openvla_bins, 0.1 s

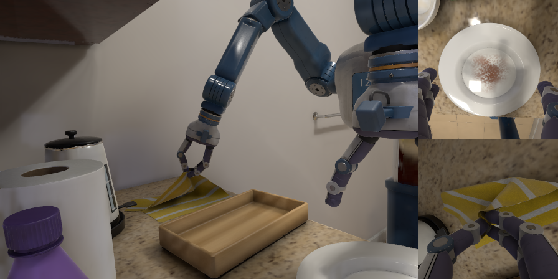R -55 87 793, -35 91 24, 93 32 16, 0, tips 0 -8 146, 12 4 147, -12 4 147. L 213 83 324, 6 99 14, -58 -8 81, 126, tips 0 75 145, 12 -74 147, -12 -74 147. Camera 302, -6 -99 -14

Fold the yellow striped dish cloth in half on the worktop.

130 128 127 128 130 115 0 128 128 128 128 128 128 128 128 128 128 128 128 128 128 128 255 128 128 128 128 128 128 128 128 128
